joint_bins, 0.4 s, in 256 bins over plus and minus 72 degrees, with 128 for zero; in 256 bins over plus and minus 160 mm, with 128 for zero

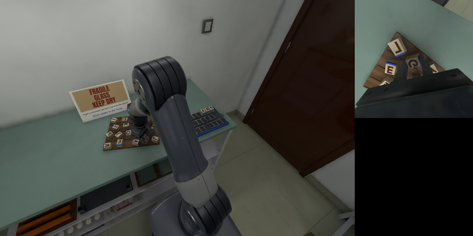R joints -10 39 93 0 48 -27, 489 78 884, 0 0 -100, -61 79 0, 34. Torso joints 496. Base. Head -26 47. Camera 13 118 1522, 61 -31 -73, -45 -90 0

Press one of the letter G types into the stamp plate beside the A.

128 126 128 128 130 128 56 128 128 128 128 128 128
